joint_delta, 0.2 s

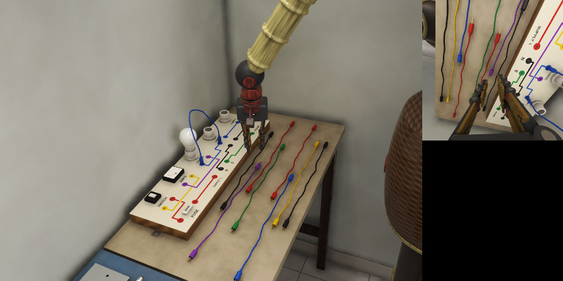R joints -3 19 68 61 -21 31 90, 602 -19 114, 6 -19 -98, 93 36 -1, 25. Torso joints 403. Base. Camera 145 1004 878, 43 -71 -55, -88 -46 -9

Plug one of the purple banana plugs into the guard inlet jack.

R530565479470577493581500 T503 B500500500
